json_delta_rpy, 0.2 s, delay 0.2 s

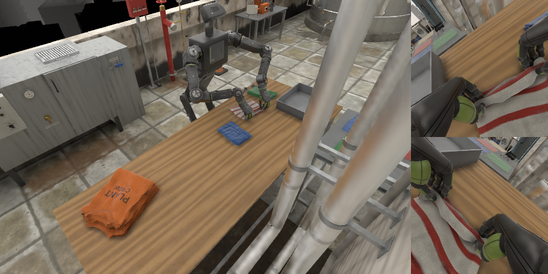R 498 -85 24, -15 11 -98, 98 15 -14, 5, tips 17 42 121, 21 62 125, 4 61 125, -13 59 122, -28 59 109. L 515 78 28, -15 -12 -98, -98 15 13, 4, tips 17 -42 121, 21 -61 125, 4 -61 124, -13 -58 122, -28 -60 110. Base. Camera 1288 -1254 1113, -54 49 -68, 70 71 -4

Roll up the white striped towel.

{"right": {"position": {"x": 7.8, "y": 0.0, "z": 6.7}, "rotation": {"roll": 0.0, "pitch": -5.5, "yaw": 0.0}, "grip": 0.00, "index": {"index_x": -0.1, "index_y": -1.1, "index_z": -0.3}}, "left": {"position": {"x": 4.1, "y": -0.2, "z": 5.7}, "rotation": {"roll": 0.0, "pitch": -5.4, "yaw": 0.0}, "grip": 0.00, "thumb": {"thumb_x": 0.0, "thumb_y": -1.1, "thumb_z": -0.2}, "index": {"index_x": 0.1, "index_y": 1.2, "index_z": 0.0}, "middle": {"middle_x": -0.4, "middle_y": 1.1, "middle_z": -0.5}}}
